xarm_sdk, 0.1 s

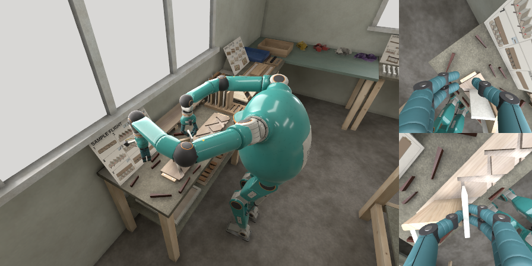R 406 164 193, -3 -3 -100, -64 -77 5, 4, tips 0 -10 145, 12 11 147, -12 11 146. L 466 475 251, -1 1 -100, 80 -59 -1, 22, tips 0 20 145, 12 -19 146, -12 -19 146. Base. Camera -166 988 1064, 40 -65 -65, -86 -52 -1
right.set_servo_cartesian([405.8, 164.4, 193.1, 177.3, 0.1, -39.6])
right.set_gripper_position(25)
right.move_thumb(0.0, -10.1, 145.0)
right.move_index(11.5, 10.7, 146.5)
right.move_middle(-11.5, 11.0, 146.3)
left.set_servo_cartesian([465.9, 474.7, 251.2, -179.4, -0.1, 53.5])
left.set_gripper_position(148)
left.move_thumb(0.0, 20.2, 145.3)
left.move_index(11.5, -18.9, 146.2)
left.move_middle(-11.5, -18.9, 146.2)
base.move(0.0, 0.0, 0.0)

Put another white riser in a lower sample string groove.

right.set_servo_cartesian([410.6, 161.9, 187.3, 177.5, 0.0, -39.6])
right.set_gripper_position(0)
right.move_thumb(0.0, 13.9, 131.3)
right.move_index(11.5, -7.7, 137.4)
right.move_middle(-11.5, -8.1, 137.1)
left.set_servo_cartesian([465.8, 474.2, 251.6, -179.4, -0.1, 53.5])
left.set_gripper_position(152)
left.move_thumb(0.0, 20.4, 145.4)
left.move_index(11.5, -19.2, 146.3)
left.move_middle(-11.5, -19.2, 146.3)
